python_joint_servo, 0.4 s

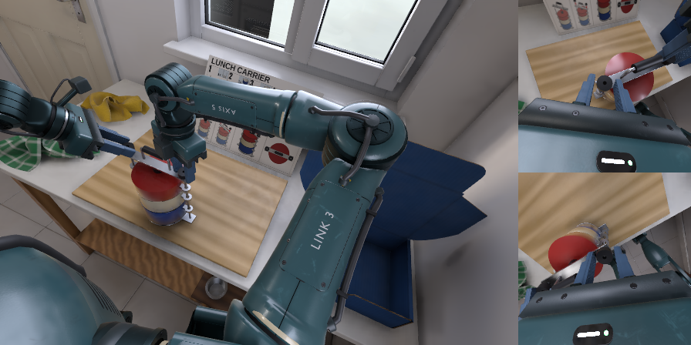R joints 113 23 -103 102 -70 83 108, 416 -52 959, 0 -1 -100, -55 -84 0, 34. L joints 118 55 -117 128 -104 39 35, 450 98 966, 48 -51 -71, -74 -68 -2, 34. Torso joints 315. Base. Camera 74 -215 1387, 67 -1 -74, 15 -98 14
right.servo_j([1.974, 0.408, -1.801, 1.787, -1.228, 1.442, 1.891])
right.gripper.move(0.034)
left.servo_j([2.062, 0.951, -2.034, 2.239, -1.823, 0.673, 0.617])
left.gripper.move(0.034)
torso.move(0.315)
base.move(0.000, 0.000, 0.000)

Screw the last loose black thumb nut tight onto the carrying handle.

right.servo_j([1.920, 0.421, -1.736, 1.792, -1.273, 1.489, 1.313])
left.servo_j([2.061, 0.952, -2.034, 2.239, -1.822, 0.672, 0.616])
